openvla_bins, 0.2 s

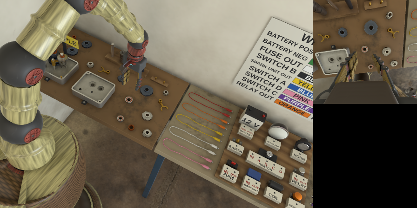R -116 -98 1309, -16 57 81, 83 52 -20, 53. Base. Camera 1169, 16 -56 -81

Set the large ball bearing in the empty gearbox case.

126 135 138 128 128 128 103 128 128 128
